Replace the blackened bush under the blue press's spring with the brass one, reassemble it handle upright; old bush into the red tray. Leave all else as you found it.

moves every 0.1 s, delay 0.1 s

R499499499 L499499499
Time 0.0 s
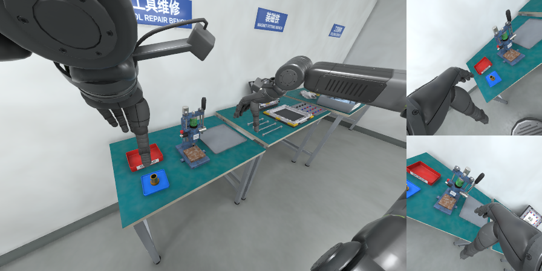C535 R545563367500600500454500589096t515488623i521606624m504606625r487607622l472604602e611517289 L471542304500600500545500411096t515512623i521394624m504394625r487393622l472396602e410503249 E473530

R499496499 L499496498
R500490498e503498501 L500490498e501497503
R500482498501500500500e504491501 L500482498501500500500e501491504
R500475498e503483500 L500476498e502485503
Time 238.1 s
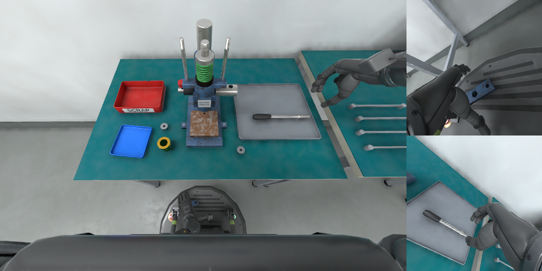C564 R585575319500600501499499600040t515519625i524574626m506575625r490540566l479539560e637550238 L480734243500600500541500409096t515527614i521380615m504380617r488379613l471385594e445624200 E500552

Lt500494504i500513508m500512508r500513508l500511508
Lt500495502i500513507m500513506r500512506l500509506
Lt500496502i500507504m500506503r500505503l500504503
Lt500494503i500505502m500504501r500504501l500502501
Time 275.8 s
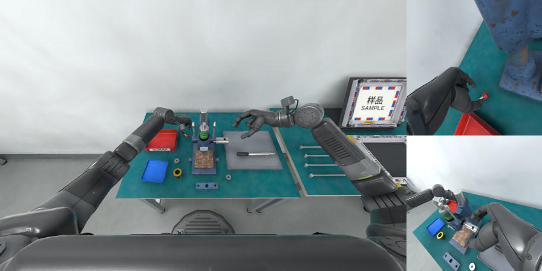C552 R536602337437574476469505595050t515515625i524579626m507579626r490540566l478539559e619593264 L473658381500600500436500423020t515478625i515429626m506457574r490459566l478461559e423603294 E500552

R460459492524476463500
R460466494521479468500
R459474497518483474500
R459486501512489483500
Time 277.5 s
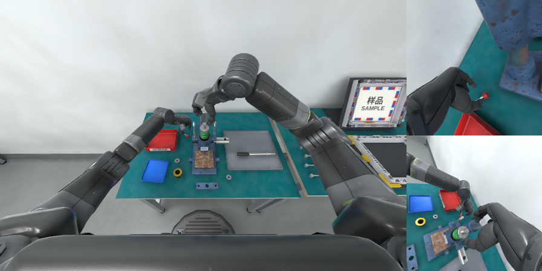C552 R501588340500600500435500576050t515515625i524579626m507579626r490540566l478539559e585578307 L474658381500600500436500423020t515478625i515429626m506457574r490459566l478461559e423603294 E500552

hold
R501508499
R501517499
R501522499
R501521499
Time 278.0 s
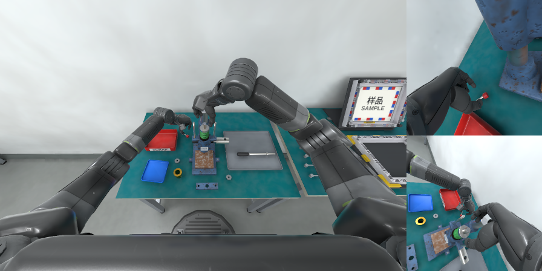C552 R501593340500600500435500576050t515515625i524579626m507579626r490540566l478539559e586581305 L474658381500600500436500423020t515478625i515429626m506457574r490459566l478461559e423603294 E500552

R501521498
R500521498
R500521499
R500519499
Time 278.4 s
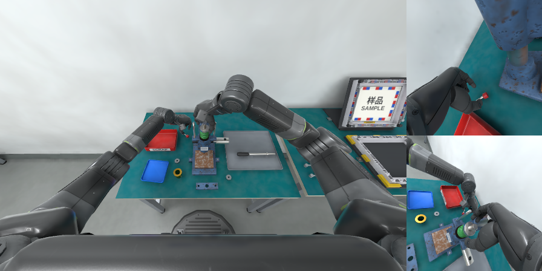C552 R501602340500600500435500576050t515515625i524579626m507579626r490540566l478539559e587586302 L474658381500600500436500423020t515478625i515428626m506457574r490459566l478461559e423603294 E500552

R500512499
hold
hold
hold
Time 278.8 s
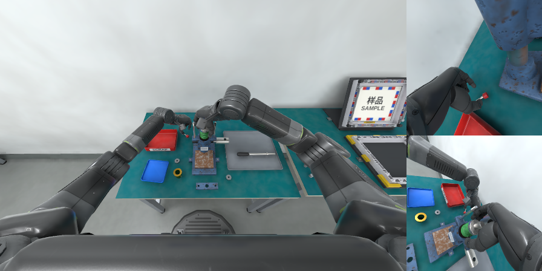C552 R501607339500600500435500576050t515515625i524579626m507579626r490540566l478539559e588588301 L474658381500600500436500423020t515478625i515429626m506457574r490459566l478461559e423603294 E500552

Rt500506500i500495500m500495500
hold
R501499499i500494500m500495500
Rt500504500i500494500m500494500
Rt500504500i500494500m500494500
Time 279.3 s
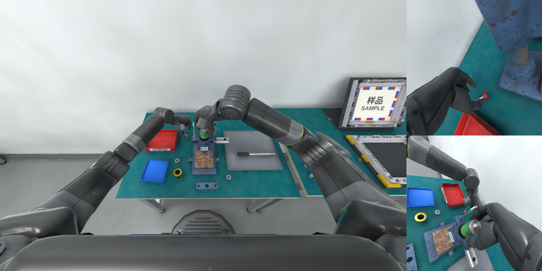C552 R502607340500600500435500576037t515521625i524573626m506573626r490540566l478539559e588588301 L474658381500600500436500423020t515478625i515428626m506457574r490459566l478461559e423603294 E500552

Rt500504500i500499500m500494500
Rt500505500m500499500
Rt500505499i500495499m500497499
Rt501515496i499489498m499492497r500500497l501501498
R500499499t502521494i499486497m499488496
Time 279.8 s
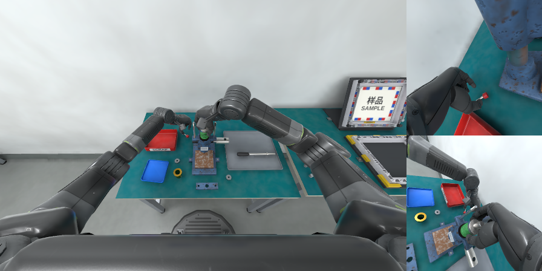C552 R501607339500600500435500576031t515524624i524570626m506569626r490540565l479539559e588588301 L474658381500600500436500423020t515478625i515428626m506457574r490459566l478461559e423603294 E500552

R500496499r500500497l501501497
R500492499t502522493i498487496m500489496r500500497
R500484499t502524493i498487497m500489496r500500497l500500498
R499475499t502527491i497485496m500487495r500500497l500500498
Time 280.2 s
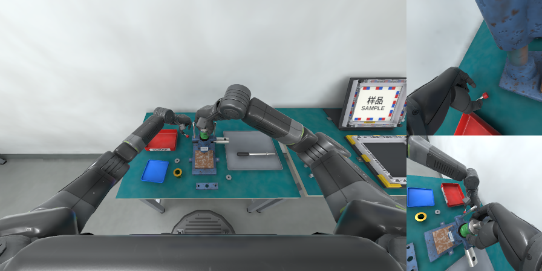C552 R502605339500600500435501576029t515524624i524569626m506568625r490540561l479540556e588587301 L474658381500600500436500423020t515478625i515428626m506457574r490459566l478461559e423603293 E500552

R499469499t503530489i497484495m500486494r500500497l500500498
R499464499l500501498
R500463499i498483495r500501497l500501498
R500463499t502529490l500501498
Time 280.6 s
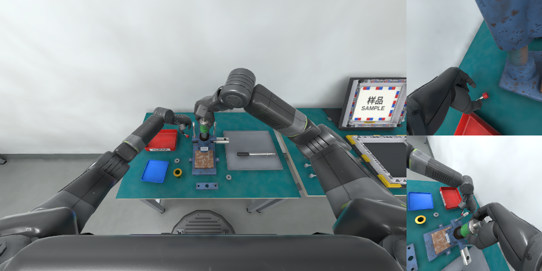C552 R501592339500600500435500576028t516525624i524569626m506568625r490540558l479541553e586580306 L474658381500600500436500423020t515478625i515428626m506457574r490459566l478461559e423603293 E500552

R500465499
R500465499m500485494r499501499l500501498
R500465499
R500465499
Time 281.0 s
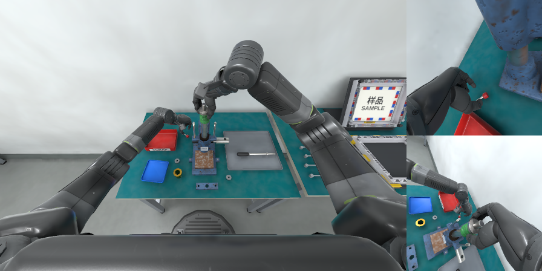C552 R501579339500600500435500576028t515525624i525568626m506568625r490542556l478542551e583573309 L474658381500600500436500423020t515478625i515428626m506457574r490459566l478461559e423603293 E500552

R500465499r500502499
R500465499
R500472499
R500484499
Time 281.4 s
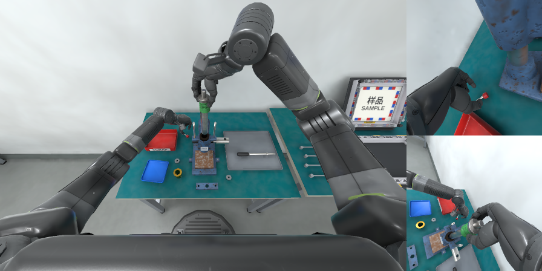C552 R501567340500600500435500576028t515525624i525568626m506568625r490543556l478542550e580565312 L474658381500600500436500423020t515478625i515428626m506457574r490459566l478461559e423603293 E500552

hold
hold
hold
hold
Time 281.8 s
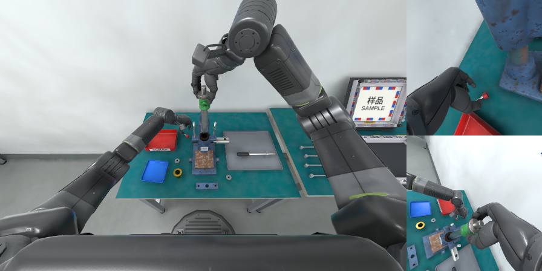C552 R501566340500600500435500576028t515525624i525568626m506568625r490543556l478542550e580564312 L474658381500600500436500423020t515478625i515429626m506457574r490459566l478461559e423603293 E500552

hold
Lt500501500i500499500m500500501
Lt500508501i501490501m500499511
Lt500520501i502480501m499488532
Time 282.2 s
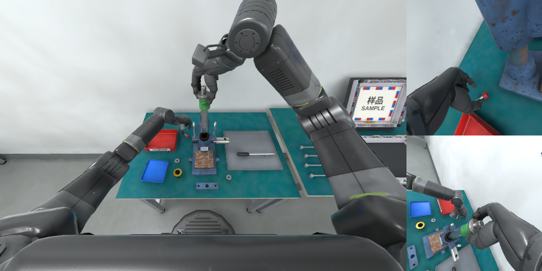C552 R501566340500600500435500576028t515525624i525568626m506568625r490543556l478542550e580564312 L474658381500600500436500423023t515480625i515425626m506457577r490459566l478461559e423603293 E500552

Lt500529499i505474499m499458546
Lt500526497i507477497m499447537
Lm501452516
Li504493499m501473503
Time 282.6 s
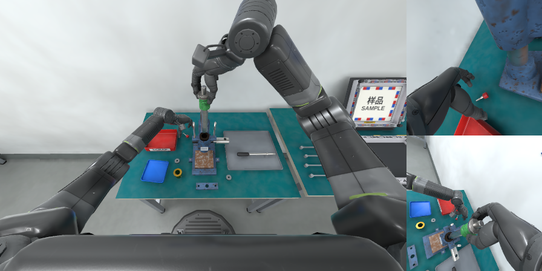C552 R501566340500600500435500576028t515525624i525568626m506568625r490543556l478542550e580564312 L474658381500600500436500423094t515510623i522396625m505405626r490459566l478461559e423603293 E500552

hold
Lm501496500
hold
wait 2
R511497486e513500496 L499479481t500496501i500504501m500501499
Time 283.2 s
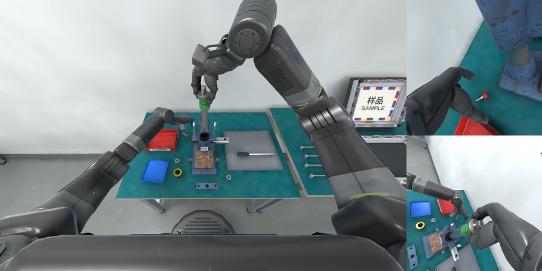C552 R501566340500600500435500576028t515525624i525568626m506568625r490543556l478542550e580564312 L474658381500600500436500423096t515512623i524394624m506394626r490459566l478461559e423603293 E500552

R521497474e526496492 L499460463t500488502i500510502m500507500
R527498468e535493488 L498449453500501500500t500483501i500515501m500512500
R528500469t504529489e534497486 L499449452t500486500i500512500m500513500
R531509477e536508481 L499450454t500489500i500510499m500512500
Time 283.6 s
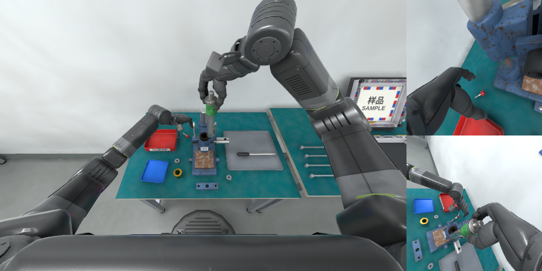C552 R510566330500600500435500576028t515525624i525568626m506568625r490543556l478542550e592563308 L473642367500600501436501423078t515498624i524407626m506403625r490459566l478461559e410604286 E500552

R535520485 L499451455499501500500t500492500i500510500m500512500
R539527492 L498451455t500491500i500506500m500512500
R540529493 L498450454t500494500i500505500m500505500
R539531494 L498449453i500504500m500505500
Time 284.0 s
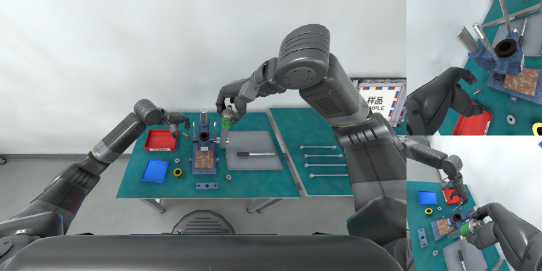C552 R522575325500600500435500576028t516525624i525569626m506568625r490543556l478542550e604569299 L473625351500600501435501424056t515488624i524417625m506417625r490459566l478461559e402602283 E500552

R536533495500501500500e536521455 L499449453499501500500t501491499i500506500m500505499r500500499l500500499
R532536499500503500500 L498450453t500499500i500502500m500502500r500501500l501500500
R528539502500505500500 L499451455499501500500t500491499i500505499m500505499r500500499l501500500
R524541506500507499500t502529490i497482494m500486494 L505456463t500504501i500499500m500499501r500500501
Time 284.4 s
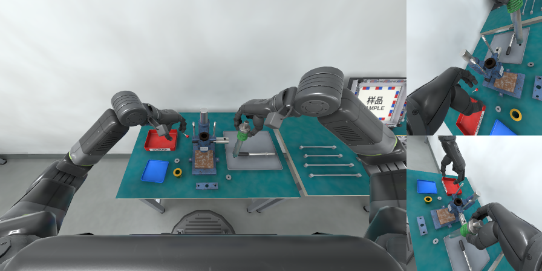C552 R538592324500600500437500578028t516525624i525569626m506568625r490543556l478542550e621578277 L472602331500600501435501424044t515481624i524422625m506422625r490460566l479461559e395595284 E500552

R520543508500508499500 L515463474
R518545510500508500500 L531477494499501500500
R517543509500508500500 L544490513t500502500m500499500
R511526506 L545498524
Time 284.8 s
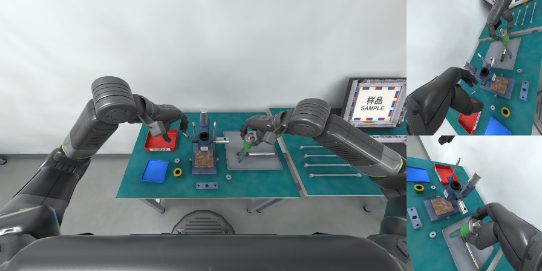C552 R547611328500600499446501584028t516525624i525568626m507568625r490543556l478542550e625582266 L481590324500600500434501425048t515484625i524422625m506422626r490460566l479461559e407591296 E500552

R503507502501502500500 L540500527
L533502528
L528506526
R498495498 L519517518
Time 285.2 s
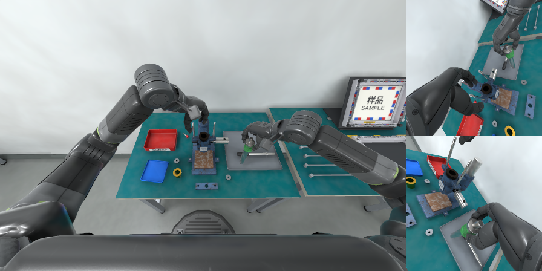C552 R549616329500600500449500586028t516525624i525568626m507568625r490543556l478542550e625583265 L497591335500600499434499425048t515485625i524422625m506421626r490460566l479461559e420589303 E500552

L509529510
L501537504501500500500
L498536501
L498523499
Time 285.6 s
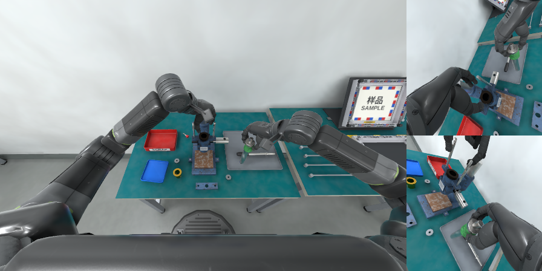C552 R549616329500600500449500586028t516525624i525568626m507568625r490543556l478542550e625582265 L501603339499600500434500425048t515485625i524422625m506421626r490460566l479461559e420595299 E500552

hold
hold
hold
hold
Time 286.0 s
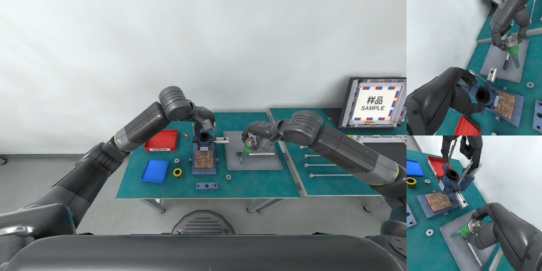C552 R549616329500600500449500586028t516525624i525568626m507568625r490543556l478542550e625582265 L501608339500600500434500425048t515485625i524422625m506421626r490460566l479461559e419596298 E500552

hold
R497496499
L498499499
R498496499
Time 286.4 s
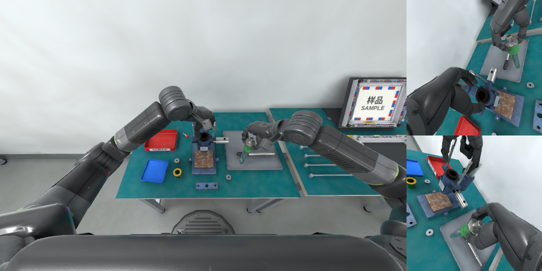C552 R548616329500600500449500586028t516525624i525568626m507568625r490543556l478542550e625583265 L501607339500600500434500425048t515485625i524422625m506421626r490460566l479461559e419596298 E500552

hold
hold
L499504498
L499510498
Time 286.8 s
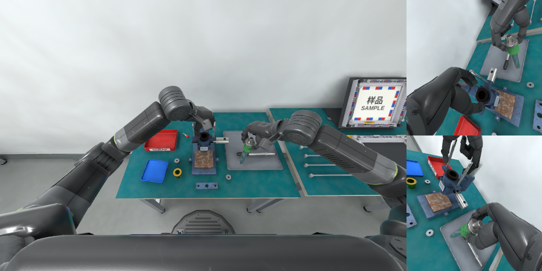C552 R548616329500600500449500586028t516525624i525568626m507568625r490543556l478542550e625583265 L501608340500600500434500425048t515485625i524422625m506421626r490460566l479461559e419597298 E500552

L498513499
L498513500
L499513499
Rt501530490m499487495 L499512499
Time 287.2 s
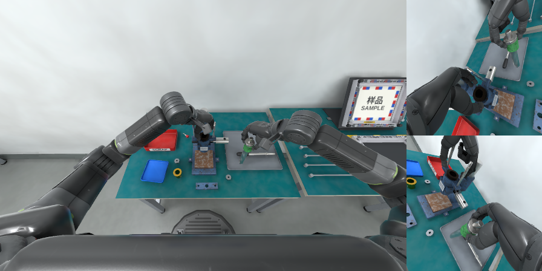C552 R548616329500600500449500586028t516525624i525568626m507568625r490543556l478542550e625583265 L500613340500600500434500425048t515485625i524422625m506421626r490460566l479461559e418599295 E500552

L499508499
hold
hold
hold
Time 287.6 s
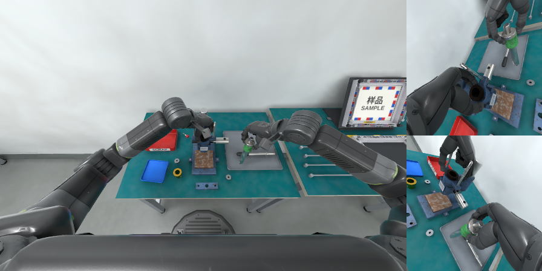C552 R548616329500600500449500586028t515525624i525568625m506568625r490543556l478542550e625583265 L500616340500600500434500425048t515485625i524422625m506421626r490460566l479461559e418600294 E500552

hold
hold
hold
Lt500494500i500505500m500505500
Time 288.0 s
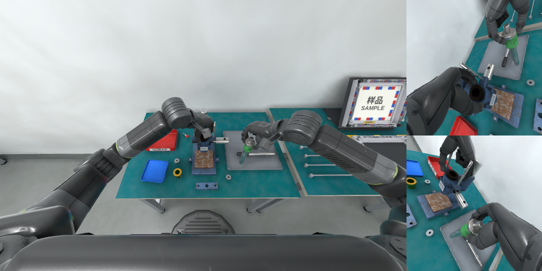C552 R548616329500600500449500586028t515525624i525568625m506568625r490543556l478542550e625583265 L500616340500600500434500425048t515485625i524422625m506421626r490460566l479461559e418600294 E500552

hold
Li500505500m500505500
Lt500495500i500500499m500506500
Lt500499500i500498500m500503500
